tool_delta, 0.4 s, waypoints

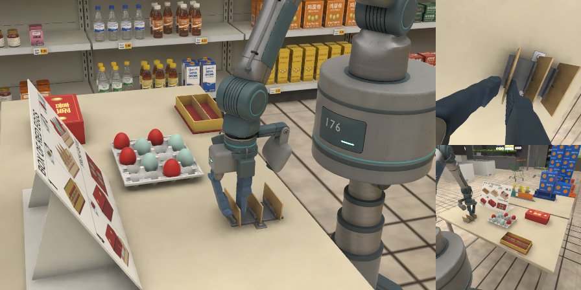R 57 638 1019, 1 100 0, 95 -1 31, 16. Base. Camera 673, 1 43 90, 100 -2 0

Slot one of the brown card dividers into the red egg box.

R500500499501500500485
